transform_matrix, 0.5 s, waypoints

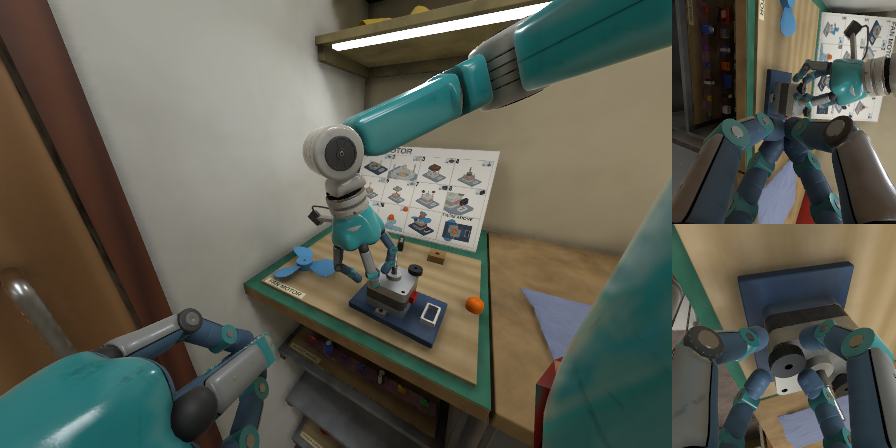R 334 -332 992, -18 -26 -95, -59 -74 32, 34, tips 0 -24 123, 23 0 123, 0 24 123, -24 0 123. L 265 -92 1077, 46 -76 -46, 74 4 67, 3, tips 0 8 122, 7 0 122, 0 -8 123, -7 0 122. Base. Head -44 24. Camera 142 -64 1230, 66 -63 -41, -69 -72 0
right matrix: 0.784 -0.594 -0.180 0.334 -0.620 -0.740 -0.261 -0.332 0.022 0.317 -0.948 0.992; gripper: 0.034; thumb: 0.000 -0.024 0.123; index: 0.023 0.000 0.123; middle: 0.000 0.024 0.123; ring: -0.024 0.000 0.123
left matrix: 0.486 0.740 0.464 0.265 0.654 0.044 -0.755 -0.092 -0.580 0.671 -0.463 1.077; gripper: 0.003; thumb: 0.000 0.008 0.122; index: 0.007 0.000 0.122; middle: 0.000 -0.008 0.123; ring: -0.007 0.000 0.122
base: 0.000 0.000 0.000
head: -0.764 0.422

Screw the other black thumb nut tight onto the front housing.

right matrix: 0.776 -0.607 -0.174 0.334 -0.631 -0.732 -0.258 -0.332 0.029 0.310 -0.950 0.991; gripper: 0.024; thumb: 0.000 -0.020 0.123; index: 0.020 0.000 0.123; middle: 0.000 0.018 0.122; ring: -0.020 0.000 0.123
left matrix: 0.487 0.740 0.464 0.265 0.654 0.044 -0.756 -0.092 -0.580 0.671 -0.462 1.077; gripper: 0.000; thumb: 0.000 0.006 0.121; index: 0.004 0.000 0.120; middle: 0.000 -0.003 0.120; ring: -0.004 0.000 0.120
head: -0.763 0.421
